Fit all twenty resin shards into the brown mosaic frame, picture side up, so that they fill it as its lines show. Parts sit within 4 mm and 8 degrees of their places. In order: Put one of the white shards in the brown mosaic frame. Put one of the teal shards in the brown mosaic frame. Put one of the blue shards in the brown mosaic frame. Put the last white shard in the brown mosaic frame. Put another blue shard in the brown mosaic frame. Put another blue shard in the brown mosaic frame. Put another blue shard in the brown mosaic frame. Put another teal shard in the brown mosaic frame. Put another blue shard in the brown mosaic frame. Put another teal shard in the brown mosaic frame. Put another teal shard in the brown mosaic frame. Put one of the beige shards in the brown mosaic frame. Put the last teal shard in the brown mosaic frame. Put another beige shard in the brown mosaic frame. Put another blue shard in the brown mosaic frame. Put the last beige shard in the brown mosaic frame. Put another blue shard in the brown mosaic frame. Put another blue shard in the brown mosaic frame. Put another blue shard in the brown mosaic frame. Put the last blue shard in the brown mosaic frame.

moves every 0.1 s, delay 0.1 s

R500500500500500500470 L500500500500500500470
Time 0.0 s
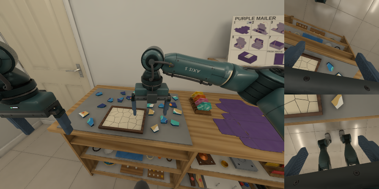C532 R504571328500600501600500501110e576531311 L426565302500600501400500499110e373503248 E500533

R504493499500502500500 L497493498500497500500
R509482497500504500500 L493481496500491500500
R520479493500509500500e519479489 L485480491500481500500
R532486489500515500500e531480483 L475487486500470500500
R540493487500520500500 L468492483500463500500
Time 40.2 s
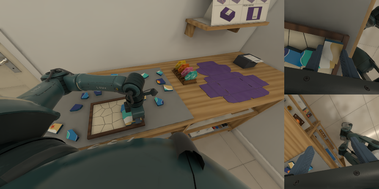C548 R601540272500600500495500400080e627519211 L490611313500600501525501403038e416565325 E519548

L499504499
L500505500
L499504501
L498503501
L499503500
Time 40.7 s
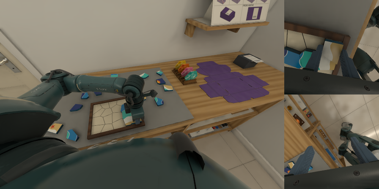C548 R601540272500600500495500400080e627519211 L490612313500600501525501403038e415565325 E519548

L500503500
L501504500
L501504500
L500503500
hold
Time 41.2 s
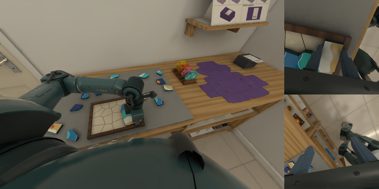C548 R601540272500600500495500400080e627519211 L490615313500600501525501403038e415566324 E519548

hold
hold
L500500500500500500510
L500500500500500500504
hold
hold
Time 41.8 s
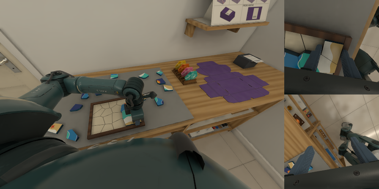C548 R601540272500600500495500400080e627519211 L490615313500600501525501403042e415566324 E519548

L500497500
L500492500
L497489501501499500519
L491490503501498500500
L480492508500496500500
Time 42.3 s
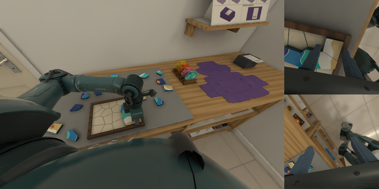C548 R601540272500600500495500400080e627519211 L488611314500600502527502404056e413564324 E519548

L467495514499494500500
L455498518499492500500
L447499522500491500500
L443500524500490500500
L442500524500489500500
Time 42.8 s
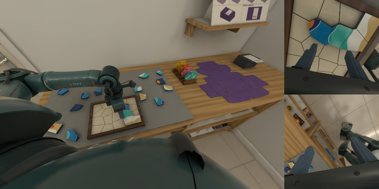C548 R601540272499600500495500400080e627519211 L466609323500600501539501408061e394557314 E519548

L442500524500489500500
L443500524500489500500
L442500525500489500500
L442500525500490500500
L442500525500490501500
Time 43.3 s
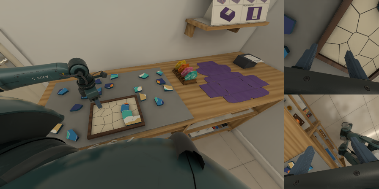C548 R601540272499600500495500400080e627519211 L433610337500600501558500418061e375543292 E519548

L442500524500489501500
L443500524500489500500
L442499525500490500500
L442500525500490501500
L442500525500489501500
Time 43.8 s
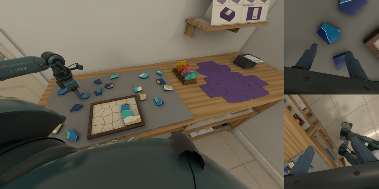C548 R601540272500600500495500400080e627519211 L397610352499600500574500433061e371536283 E519548

L444500524501490500500
L448500523501491500500
L456502520500492501500
L465506516500494501500
L475508512500496501500
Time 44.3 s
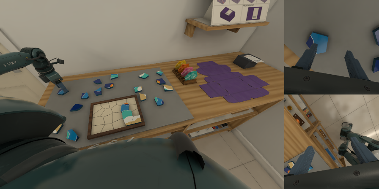C548 R601540272500600500495500400080e627519211 L370611362500600500584500446061e373541289 E519548

L484508507500497501500
L492506504
L497504502500499500500
hold
hold
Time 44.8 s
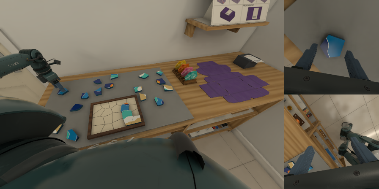C548 R601540272500600500495500400080e627519211 L365614365499600499586500449061e374543291 E519548

hold
hold
L499505500
L498510500
L499511500
L500509500
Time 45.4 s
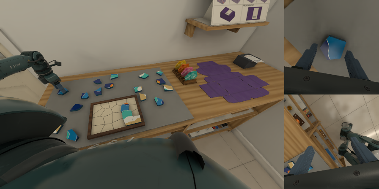C548 R601540272500600500495500400080e627519211 L365617364499600499586500449061e374544292 E519548

L501506500
L500503500
L500501500
hold
L501500500500500500485
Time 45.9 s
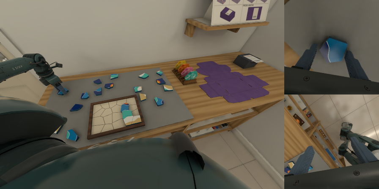C548 R601540272500600500495500400080e627519211 L365619364499600499586500449061e375544292 E519548

hold
hold
hold
hold
L499500500500500500492
hold
